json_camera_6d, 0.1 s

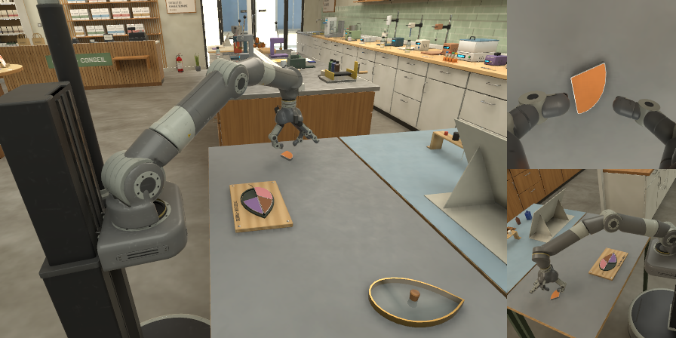R 148 -98 1382, 3 90 44, 91 -21 36, 47, tips 0 -36 158, 30 125 157, 0 34 160, -30 125 157. Base. Camera 570, -3 -90 -44
{"arm": {"position": [0.148, -0.098, 1.382], "rotation": [-0.416, -0.390, 0.821, 0.909, -0.208, 0.362], "gripper": 0.047, "thumb": [0.000, -0.036, 0.158], "index": [0.030, 0.125, 0.157], "middle": [0.000, 0.034, 0.160], "ring": [-0.030, 0.125, 0.157]}, "base": [0.000, 0.000, 0.000]}

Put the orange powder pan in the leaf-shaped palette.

{"arm": {"position": [0.150, -0.082, 1.383], "rotation": [-0.416, -0.391, 0.821, 0.909, -0.209, 0.361], "gripper": 0.047, "thumb": [0.000, -0.036, 0.158], "index": [0.030, 0.124, 0.157], "middle": [0.000, 0.034, 0.160], "ring": [-0.030, 0.125, 0.157]}, "base": [0.000, 0.000, 0.000]}
